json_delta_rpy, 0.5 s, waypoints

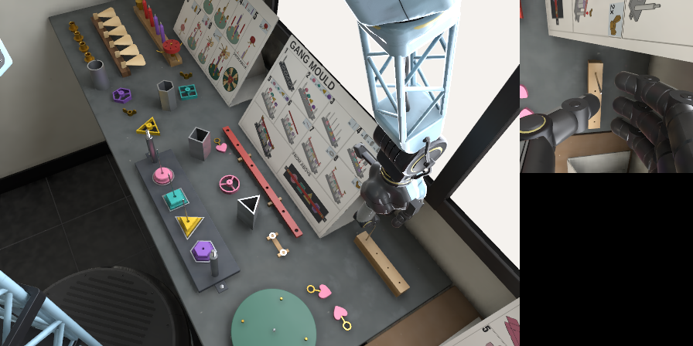R 312 -708 161, 13 -14 -98, 68 -71 19, 14, tips 0 -20 176, 30 18 178, 0 18 178, -30 17 178. Camera -172 -514 905, 57 9 -82, 23 -97 6

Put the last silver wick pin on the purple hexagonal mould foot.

{"arm": {"position": {"x": -0.6, "y": -0.3, "z": -48.4}, "rotation": {"roll": -0.3, "pitch": -0.2, "yaw": 0.0}, "thumb": {"thumb_x": 0.0, "thumb_y": 0.7, "thumb_z": -0.1}, "index": {"index_x": 0.0, "index_y": -0.6, "index_z": -0.4}, "ring": {"ring_x": 0.0, "ring_y": -0.3, "ring_z": -0.4}}}
